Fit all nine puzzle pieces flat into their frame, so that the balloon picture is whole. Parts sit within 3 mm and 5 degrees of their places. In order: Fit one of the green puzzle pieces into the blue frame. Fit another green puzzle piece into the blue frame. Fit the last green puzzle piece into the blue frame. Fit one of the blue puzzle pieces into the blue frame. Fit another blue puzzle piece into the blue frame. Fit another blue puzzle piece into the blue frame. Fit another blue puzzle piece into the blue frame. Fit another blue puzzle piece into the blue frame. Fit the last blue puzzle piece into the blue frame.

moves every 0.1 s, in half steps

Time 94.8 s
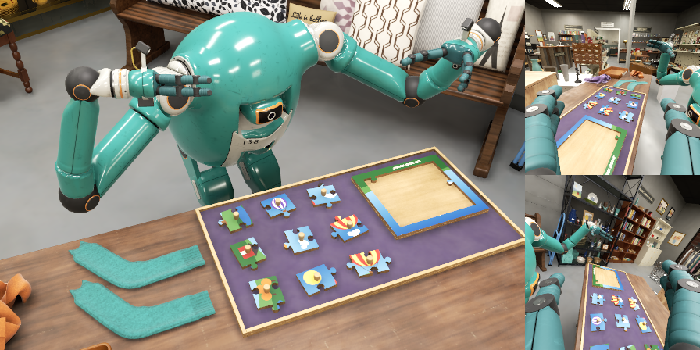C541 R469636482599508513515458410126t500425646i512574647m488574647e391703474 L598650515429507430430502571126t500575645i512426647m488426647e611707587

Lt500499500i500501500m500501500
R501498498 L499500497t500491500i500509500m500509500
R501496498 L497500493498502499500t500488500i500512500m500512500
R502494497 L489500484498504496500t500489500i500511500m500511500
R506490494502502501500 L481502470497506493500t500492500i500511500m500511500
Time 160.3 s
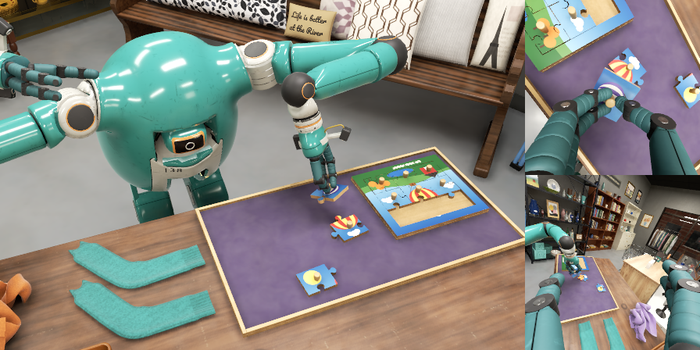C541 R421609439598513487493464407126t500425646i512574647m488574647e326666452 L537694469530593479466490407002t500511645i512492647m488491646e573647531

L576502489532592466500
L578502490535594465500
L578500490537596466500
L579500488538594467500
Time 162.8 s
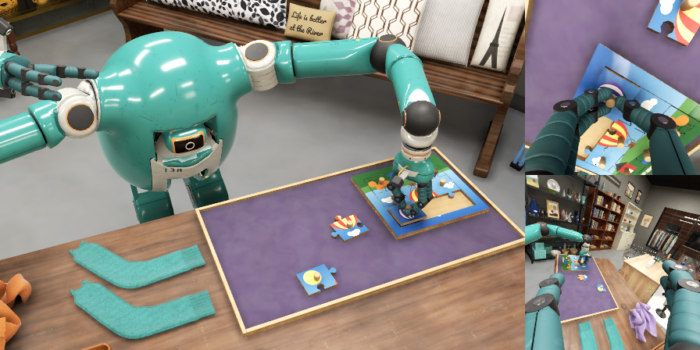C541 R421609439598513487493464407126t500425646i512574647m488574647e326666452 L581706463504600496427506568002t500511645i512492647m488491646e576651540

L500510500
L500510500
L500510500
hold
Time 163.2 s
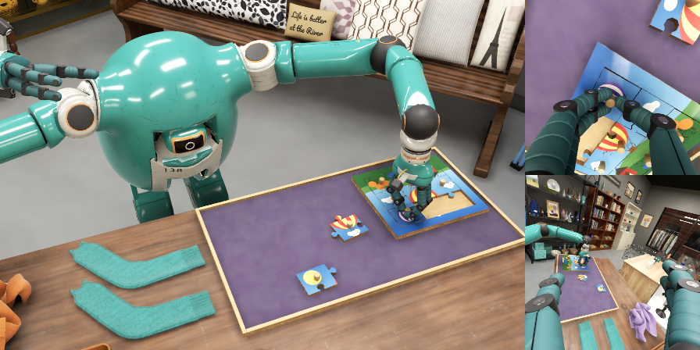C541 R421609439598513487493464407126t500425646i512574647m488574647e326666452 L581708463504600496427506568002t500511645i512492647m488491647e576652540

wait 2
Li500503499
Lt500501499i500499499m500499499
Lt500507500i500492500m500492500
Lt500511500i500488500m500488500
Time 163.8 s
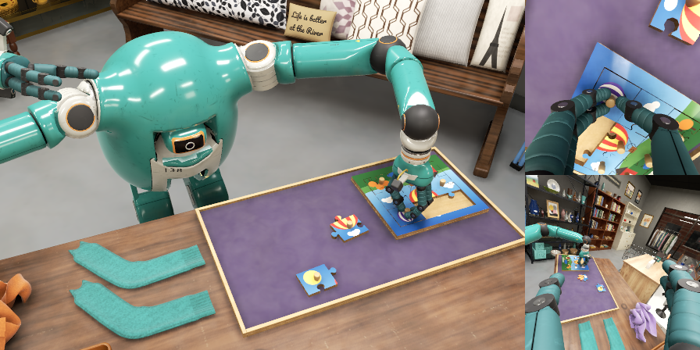C541 R421609439598513487493464407126t500425646i512574647m488574647e326666452 L581708463504600496427506568006t500513645i512490646m488489646e576652540

Lt500510501i500488501m500489501
Li500493500
Lt500504501
Lm500499500
L500498500t500503501
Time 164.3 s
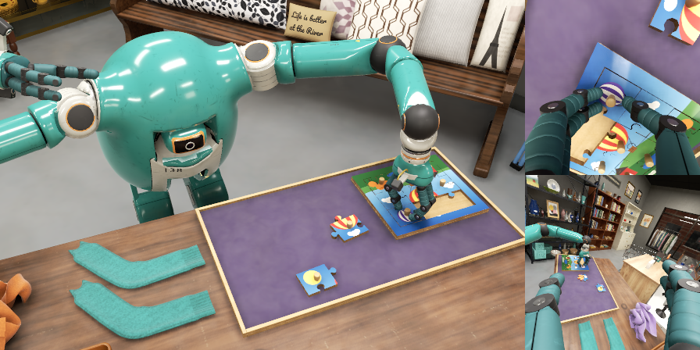C541 R421609439598513487493464407126t500425646i512574647m488574647e326666452 L581708463504600496427506568026t500522645i512479646m488479647e576652540

L500492500
L497482501497500497500t500501500
L489470500492498483500t500499500
L476462496484494471500
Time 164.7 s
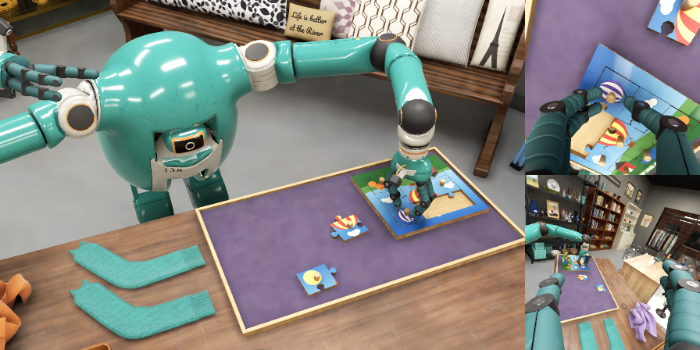C541 R421609439598513487493464407126t500425646i512574647m488574647e326666452 L581705463507600495427508567028t500524646i512479646m488479647e576650542

L452460490476486464500
L432464486470478463500
L423474482470476474500
L422486479477476492500
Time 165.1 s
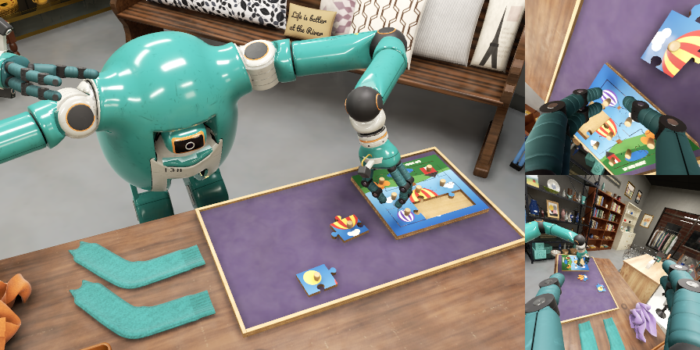C541 R421609439598513487493464407126t500425646i512574647m488574647e326666452 L568697460535591478425541552027t500523646i512479646m488479647e576648542

L423498477495474517500e491500446
L427508477510474537500e488502438
L433516478520476544500e485506435
L445520481524480541500e486514442
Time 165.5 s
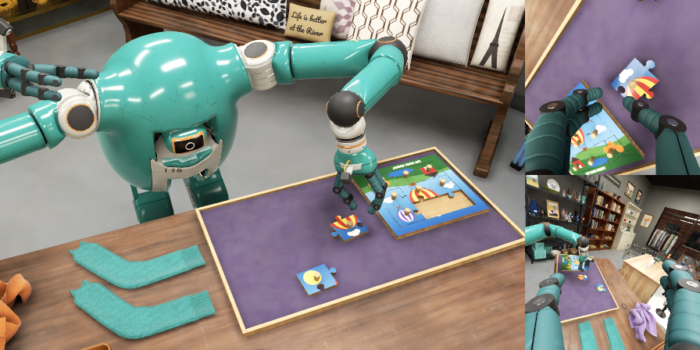C541 R421609439598513487493464407126t500425646i512574647m488574647e326666452 L554697456523596484412528538027t500523646i512479646m488479647e573649530

L466524488520488528500
L485524494514494517500
L496520498
L500512500501500503500
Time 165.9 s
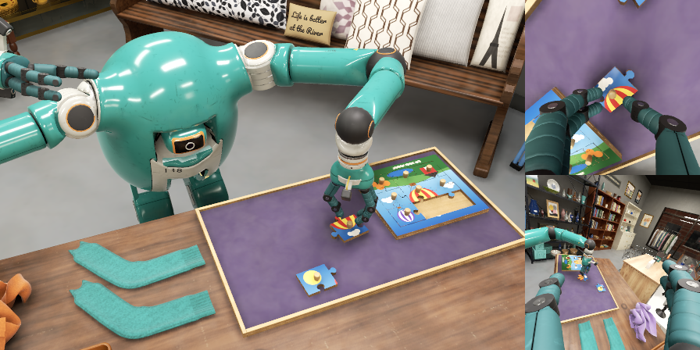C541 R421609439598513487493464407126t500425646i512574647m488574647e326666452 L547702454505600499406505533027t500523646i512479646m488479647e572652523

L502506501
hold
L500500500
hold
L500502500t500494500i500504501m500506500
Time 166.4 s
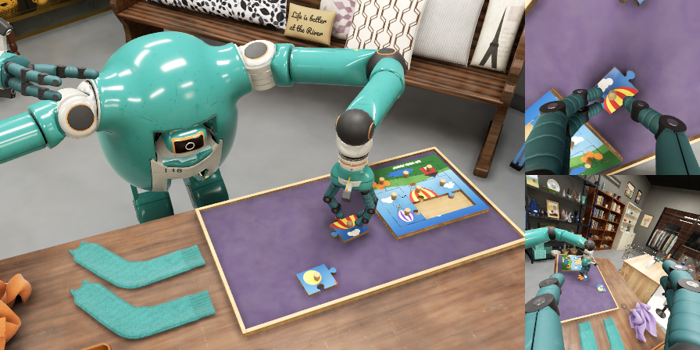C541 R421609439598513487493464407126t500425646i512574647m488574647e326666452 L547704454505600498406505533026t500522646i512479646m488479647e572652524

L499508502i500504501
L498516504t500494500i500505500m500506500
L498522504t500494500i500506500m500506500
L499524502t500494500i500506500m500506500
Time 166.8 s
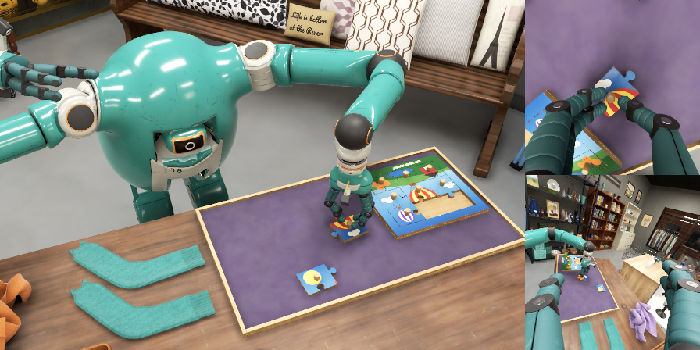C541 R421609439598513487493464407126t500425646i512574647m488574647e326666452 L547707455505600498406505533012t500515646i512485647m488486647e572653524

L500518500t500494500i500506500m500506500
L500512500t500494500i500506500m500506500
Lt500494499i500506499m500506499
Lt500498499i500502499m500502499
Lt500495497i500504498m500504498
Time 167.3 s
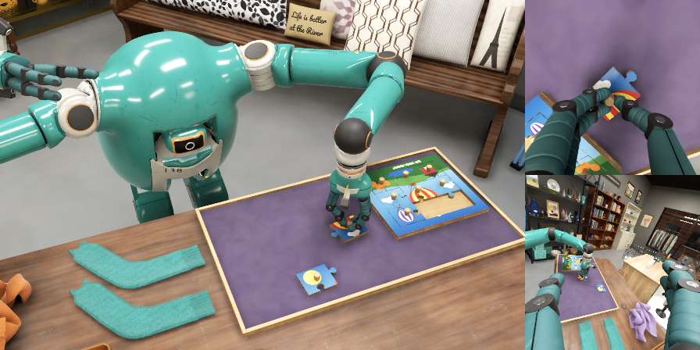C541 R421609439598513487493464407126t500425646i512574647m488574647e326666452 L547709455505600498406505533003t500510646i512489647m488491647e572654524

hold
Li500505498
L500498500t500495498
L500488500
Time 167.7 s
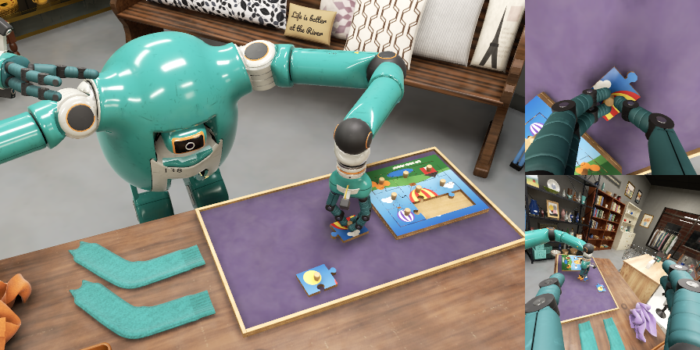C541 R421609439598513487493464407126t500425646i512574647m488574647e326666452 L547709455505600498406505533002t500510645i512490647m488491647e572654524

L502476501497500497500
L511462505488502486500
L528454510481502474500
L558450521476504464500
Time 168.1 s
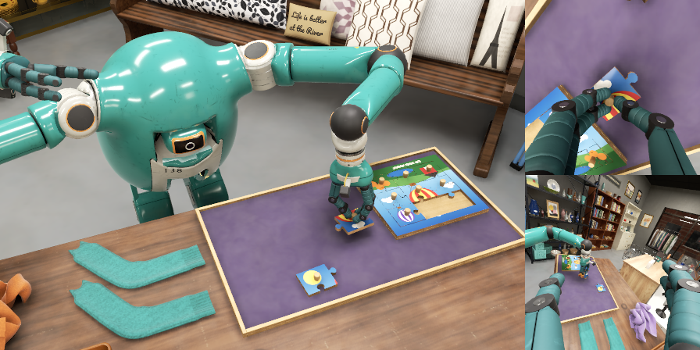C541 R421609439598513487493464407126t500425646i512574647m488574647e326666452 L550702456515598490407517533002t500510645i512490647m488491647e573651528

L588456529477506457500
L605470534485508463500
L610484532499508478500
L615498530514508502500e503486554
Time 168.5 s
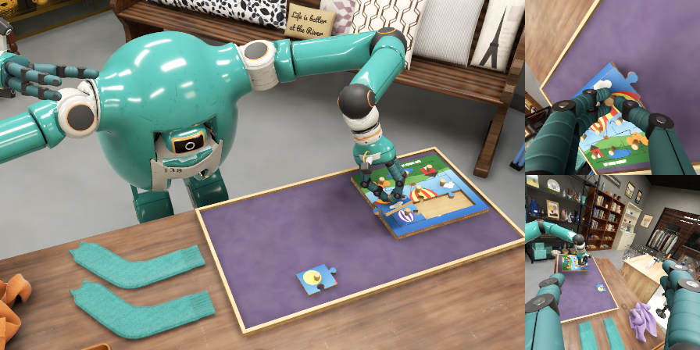C541 R421609439598513487493464407126t500425646i512574647m488574647e326666452 L571695462538590479417543535002t500510645i512490647m488491647e576647544

L616510528525508524500e501496527
L608518527525508539500e502506501
L590528524521508542500
L557530514515504531500
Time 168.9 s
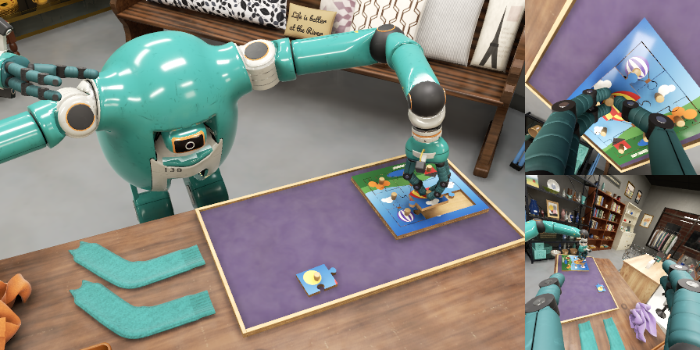C541 R421609439598513487493464407126t500425646i512574647m488574647e326666452 L593699468513599494412515545002t500510645i512490647m488491647e576648545

L526530505509502519500
L506522501
L502514501
hold
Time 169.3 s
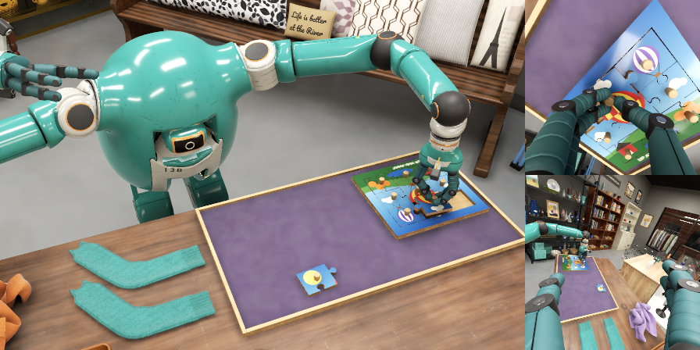C541 R421609439598513487493464407126t500425646i512574647m488574647e326666452 L597703469504600498411505546002t500510645i512490647m488491647e576650543

L500502500
hold
hold
L500502500500498500500
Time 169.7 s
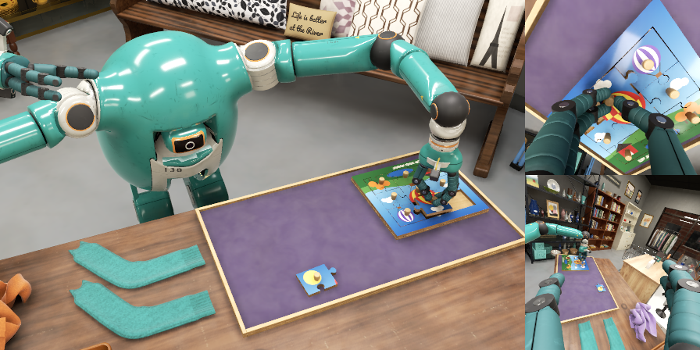C541 R421609439598513487493464407126t500425646i512574647m488574647e326666452 L597704469505600498411505546002t500510645i512490647m488491647e576650543

L499506502500492500500
L499508502500488500500
L499510502
L499510502
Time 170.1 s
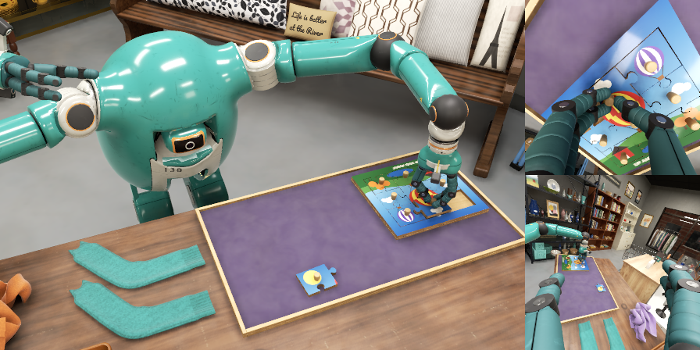C541 R421609439598513487493464407126t500425646i512574647m488574647e326666452 L596706469505600498409505541002t500510645i512490647m488491647e576651543

L500510500
L500510500
L500510500
L500508500
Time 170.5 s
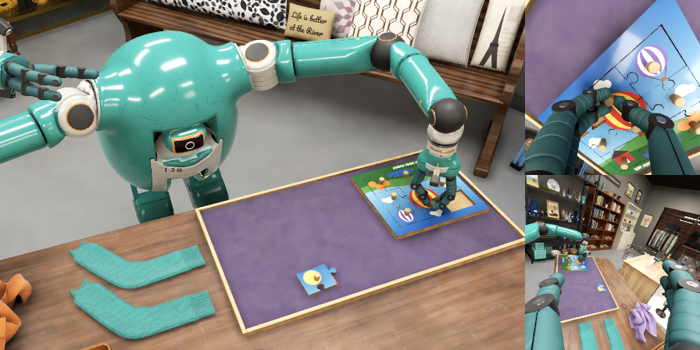C541 R421609439598513487493464407126t500425646i512574647m488574647e326666452 L597708469505600498409505541002t500510645i512490647m488491647e576652543

hold
hold
L500500500
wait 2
Lt500497499i500503499m500502499
Lt500499500i500501500m500501500
Lt500501500i500499500m500499500
Lt500502500i500498500m500497500
L500502500t500504500i500496500m500496500
Lt500505500i500495500m500494500
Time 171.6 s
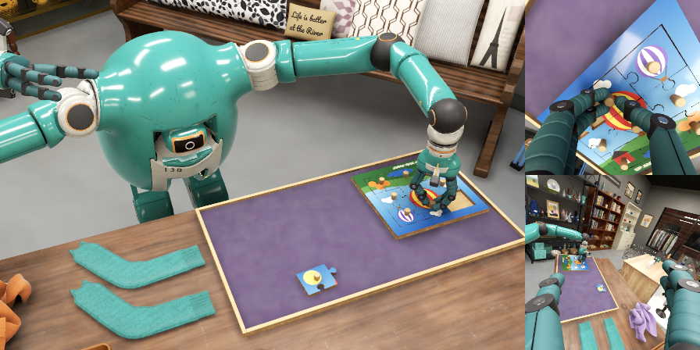C541 R421609439598513487493464407126t500425646i512574647m488574647e326666452 L596708470505600498409505541006t500512646i512488647m488489647e576652543

Lt500510500i500489500m500488500
Lt500511500i500492500m500491500
Lt500510500i500495500
Lt500507500
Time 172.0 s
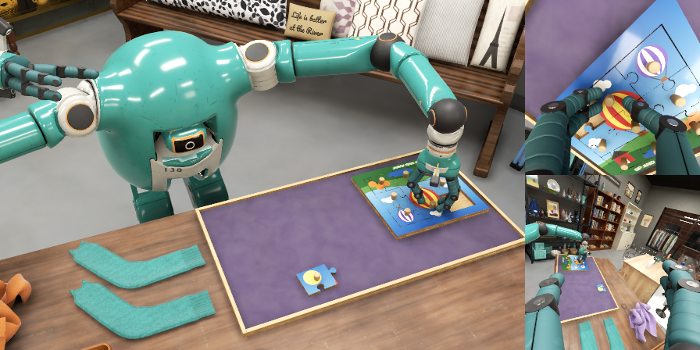C541 R421609439598513487493464407126t500425646i512574647m488574647e326666452 L596708470505600498409505541027t500523645i512479647m488479647e576652543

L500498500t500505500
L500492500t500503500
L496482498498500495500t500499500
L489470495493502482500t500497500
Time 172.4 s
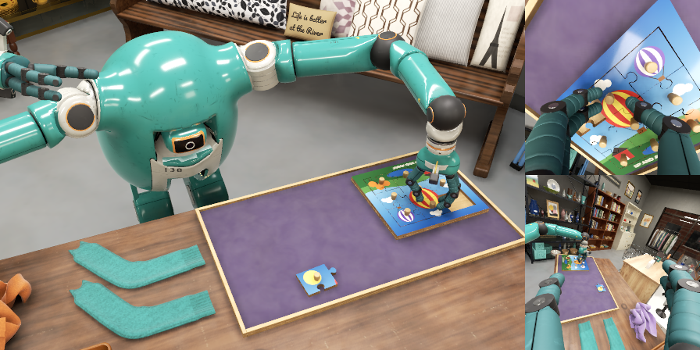C541 R421609439598513487493464407126t500425646i512574647m488574647e326666452 L596705469508600497409509541030t500525645i512479647m488479647e576651544

L475462487487504468500t500496500
L447458466483510458500
L418464447480516455500
L394476428481520463500
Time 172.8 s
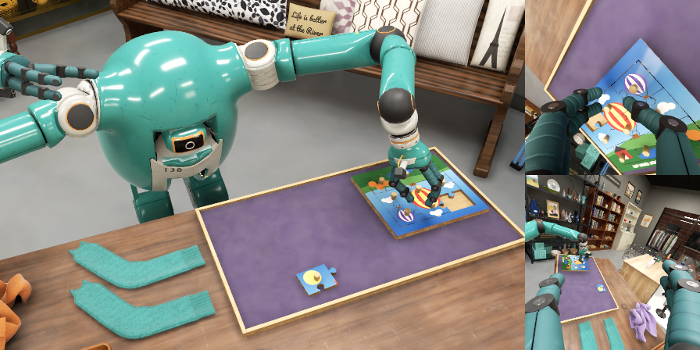C541 R421609439598513487493464407126t500425646i512574647m488574647e326666452 L583697460537591482421541545026t500522645i512479647m488479647e576648545

L383486419484524476500e491502431
L380494415490526489500e485502415
L378498415494526498500
L378500415498526504500
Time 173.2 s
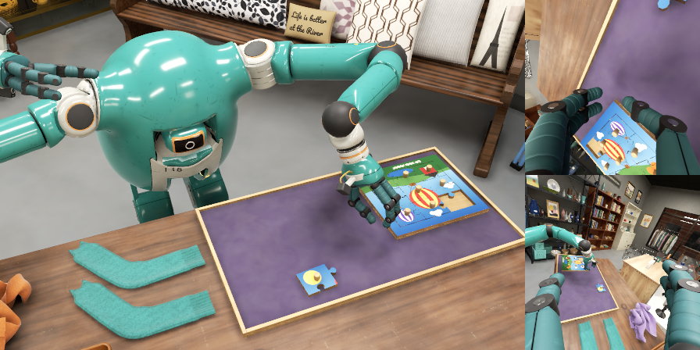C541 R421609439598513487493464407126t500425646i512574647m488574647e326666452 L557696442538587469433549556026t500522645i512479647m488479647e573649527

L384504415505526509500
L385504413515526520500
L392510416529524528500
L411516429537518531500
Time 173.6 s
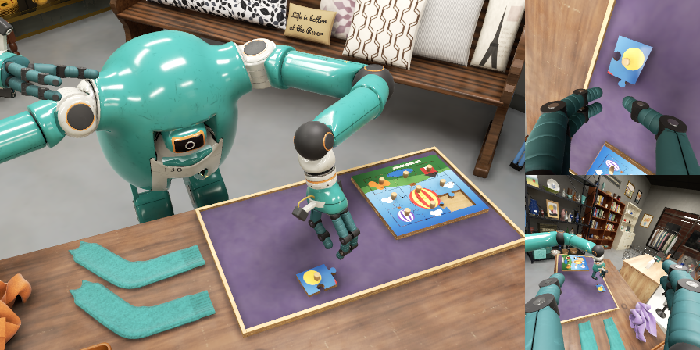C541 R421609439598513487493464407126t500425646i512574647m488574647e326666452 L533698424519596478439529574026t500522645i512479647m488479647e561652504

L433520447537514531500
L465522470527508523500
L486522487516504513500
L499518497507502505500
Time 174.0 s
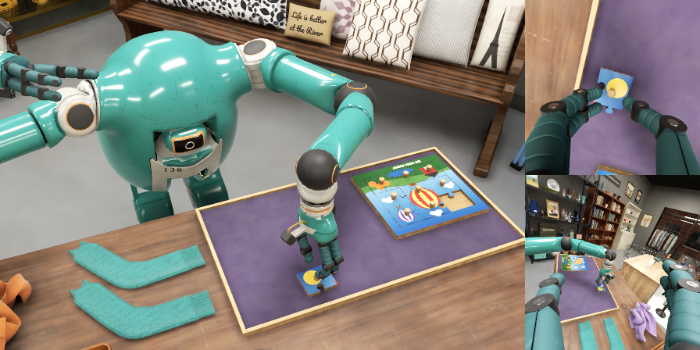C541 R421609439598513487493464407126t500425646i512574647m488574647e326666452 L525702419504600495440506580026t500522645i512479647m488479647e549655491

L500512500502500501500
hold
hold
hold
L503508499t500496500i500506500m500505500
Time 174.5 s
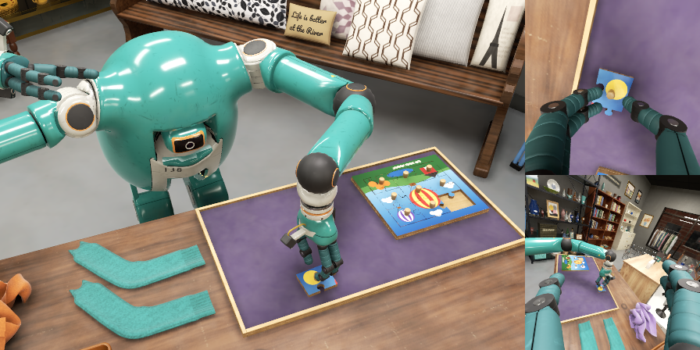C541 R421609439598513487493464407126t500425646i512574647m488574647e326666452 L525704419503600496440505580026t500522645i512479647m488479647e549655490

L503518499
L502526501t500495500i500506500m500505500
L500526500t500496500i500506499m500506499
L500520500t500496501i500506500m500505500
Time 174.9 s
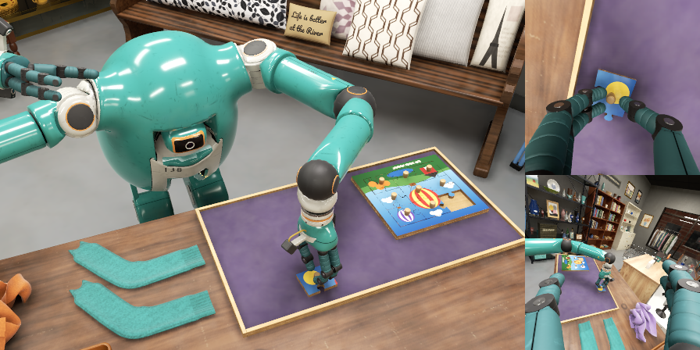C541 R421609439598513487493464407126t500425646i512574647m488574647e326666452 L526708419503600496440505580015t500517645i512485647m488484647e549658491

L500510500t500496500i500506500m500505500
L500504500t500495500i500505500m500504500
Lt500494500i500506500m500505500
Lt500495500i500506500m500505500
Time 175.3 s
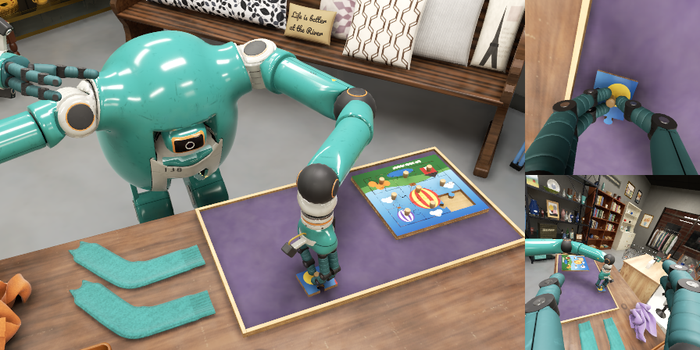C541 R421609439598513487493464407126t500425646i512574647m488574647e326666452 L526710419503600496440505580005t500512646i512491647m488489647e549659491

Lt500499499i500501499m500501499
Lt500496498i500503498m500503498
L500500500t500495497
L500490500i500504499m500504499
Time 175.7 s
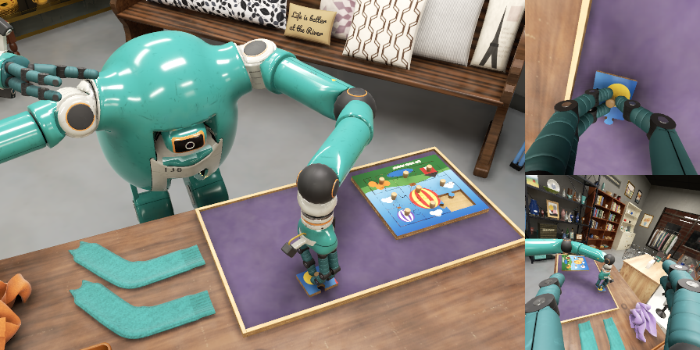C541 R421609439598513487493464407126t500425646i512574647m488574647e326666452 L526710419503600496440505580003t500511645i512493647m488490646e549659491

L499478502496500498500i500503499
L500462504484496491500
L507454509473492482500t500496499
L519452517460480476500
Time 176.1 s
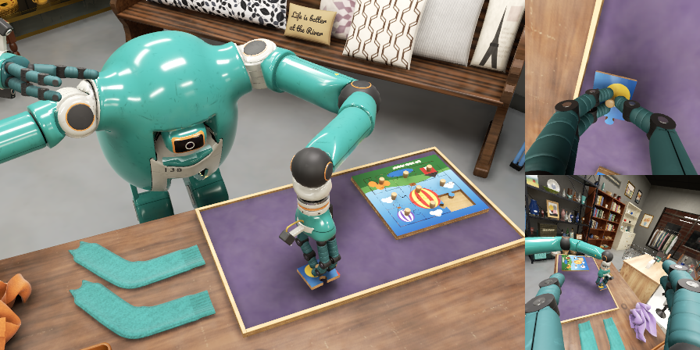C541 R421609439598513487493464407126t500425646i512574647m488574647e326666452 L526702419511598485439518577002t500511645i512493647m488490647e553655494

L532456527456466476500
L552468540456446485500
L569480547462430497500
L584494554471420511500e539494561
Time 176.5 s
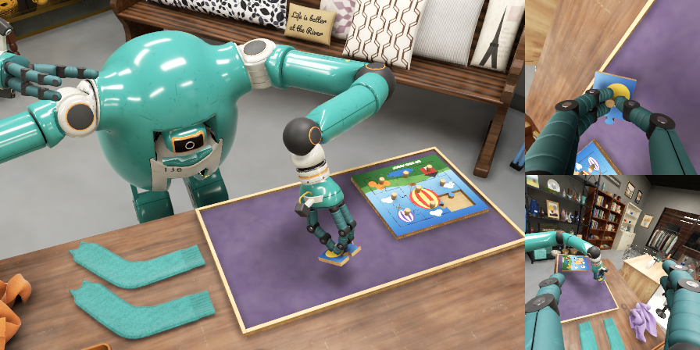C541 R421609439598513487493464407126t500425646i512574647m488574647e326666452 L536695425530589465423544546002t500511646i512493647m488490647e563652507

L593500558476412520500
L598500560476408525500
L598498560476408525500
L599500563475408522500
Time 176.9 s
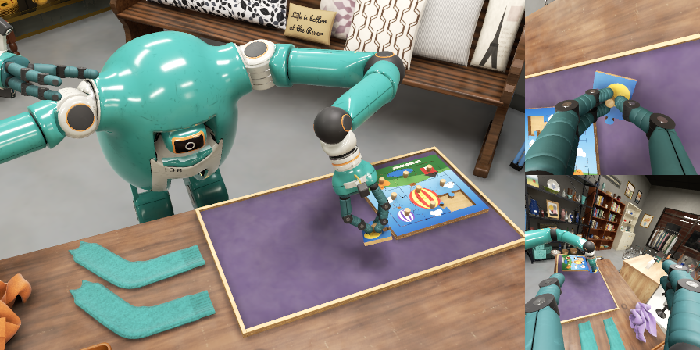C541 R421609439598513487493464407126t500425646i512574647m488574647e326666452 L559695440539588472409532473002t500511646i512493647m488490647e571652521

L598500560473408521500
L598500560472408519500
L598502560471408516500
L598500560469408515500
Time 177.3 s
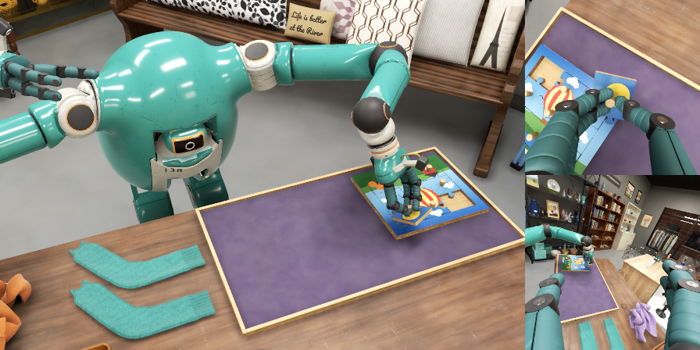C541 R421609439598513487493464407126t500425646i512574647m488574647e326666452 L580695453542589482446509416002t500511646i512493647m488490647e575652534

L598500560469408515500
L598500560471410516500e505488550
L596502559474412519500
L587506551483420530500
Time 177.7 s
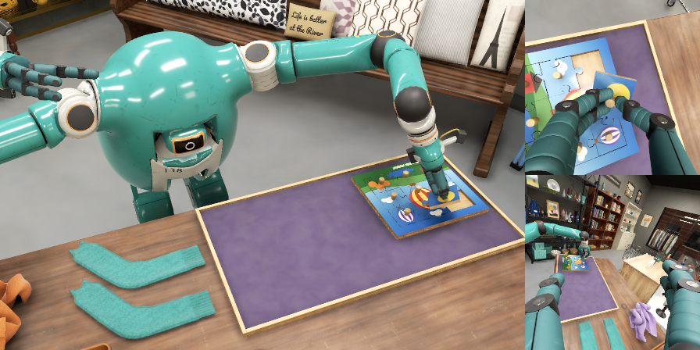C541 R421609439598513487493464407126t500425646i512574647m488574647e326666452 L601695466540591491510486401002t500511646i512493647m488490647e576650545

L575514543493430543500
L557520529501450548500
L540524519508468547500
L522526510508482536500
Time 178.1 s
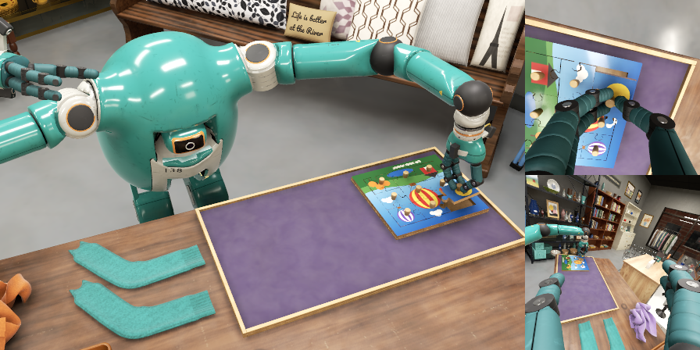C541 R421609439598513487493464407126t500425646i512574647m488574647e326666452 L613699473508600502551497414002t500511646i512493647m488490647e576653539

L509526504506492522500
L504520502502498510500
L502514501
hold
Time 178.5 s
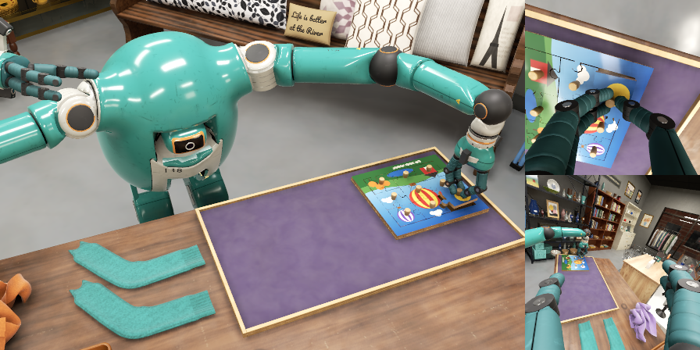C541 R421609439598513487493464407126t500425646i512574647m488574647e326666452 L614704474497600504554505416002t500511646i512493647m488490647e575656533

L500502500
Li500502499m500505498
hold
L500502500
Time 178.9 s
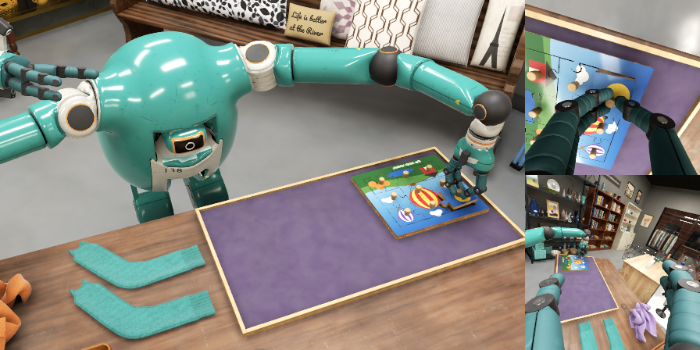C541 R421609439598513487493464407126t500425646i512574647m488574647e326666452 L614704474498600504554505416002t500511646i512493647m488490647e575656534

L499506502500504500500
L499508502499510502500
L499510502
L500510500500504500500
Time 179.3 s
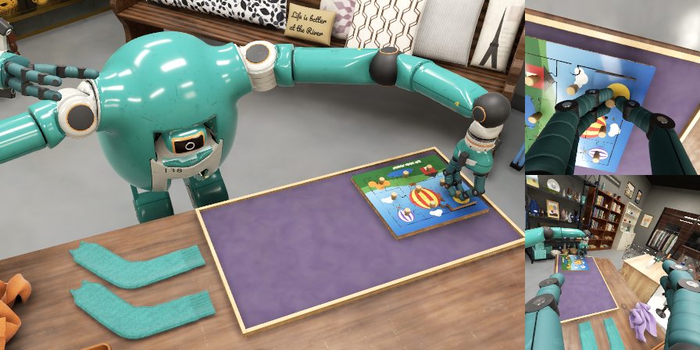C541 R421609439598513487493464407126t500425646i512574647m488574647e326666452 L614706474497600504550505414002t500511646i512493647m488490647e576657534

L500510500
L500510500
L500510500
L500510500
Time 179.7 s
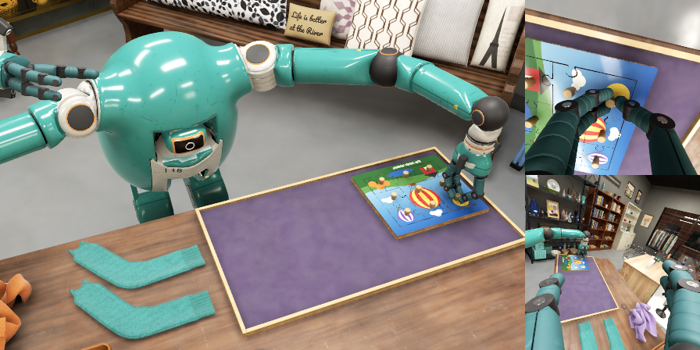C541 R421609439598513487493464407126t500425646i512574647m488574647e326666452 L614708474497600504549505413002t500511646i512493647m488490647e576657535

hold
L500500500
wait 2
Lt500498499i500501500m500502499
Lt500499500i500501500m500501500
Lt500501500i500499500m500499500
Lt500503500i500497500m500497500
Lt500504500i500496500m500496500
Lt500508500i500490500m500492500
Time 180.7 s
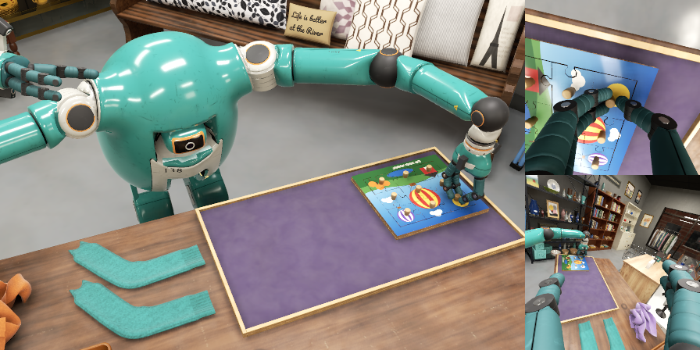C541 R421609439598513487493464407126t500425646i512574647m488574647e326666452 L614708474497600504549505413007t500513646i512491647m488488647e576658535

Lt500514500i500483500m500487500
Lt500515500i500487500m500491500
Lt500512499i500493500
Lt500508499
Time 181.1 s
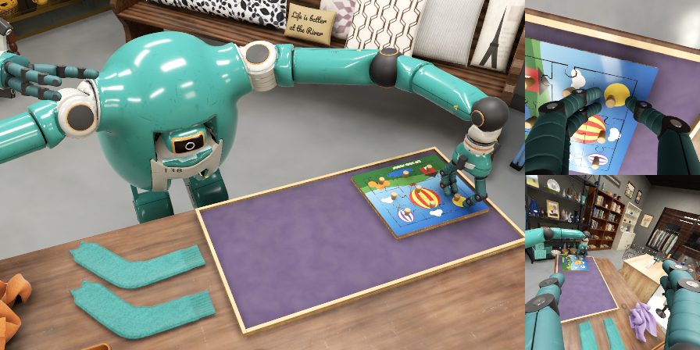C541 R421609439598513487493464407126t500425646i512574647m488574647e326666452 L614708474497600504549505413033t500527645i512477647m488477647e576658535

L500496500
L500488500t500497501
L497476501t500494501
L495462502500500496500t500494501
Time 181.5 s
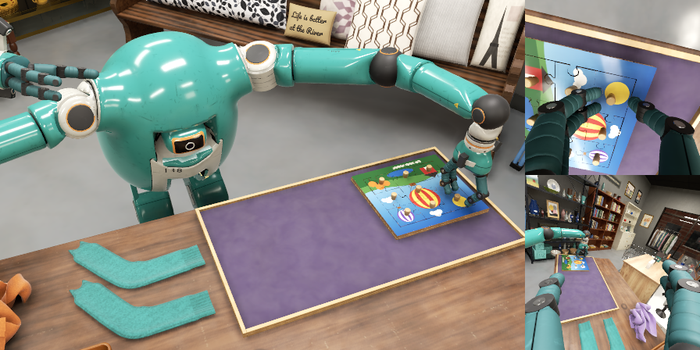C541 R421609439598513487493464407126t500425646i512574647m488574647e326666452 L614707474497600504549505413035t500529645i512477647m488477647e576657534

L483446508498500488500t500496500
L466436518496500483500
L449430526494500480500
L436426531493500475500
